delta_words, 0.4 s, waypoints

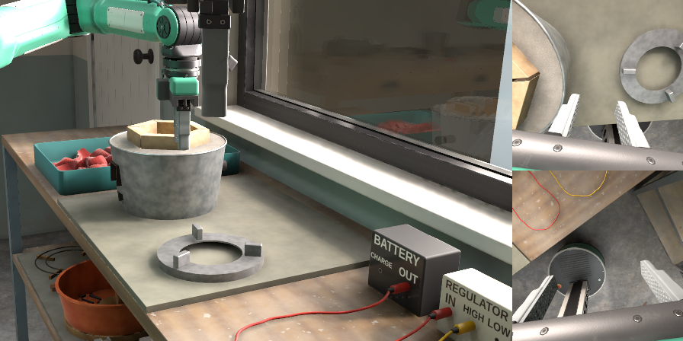R -36 108 638, 0 100 0, 7 0 -100, 110. L -130 310 1272, 0 100 1, 23 1 -97, 48. Base. Camera 507, 1 28 96, 100 -3 0

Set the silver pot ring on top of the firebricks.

R right 0 tipaway 0 L right 32 down 114 near 65 ccw 10 B500500500
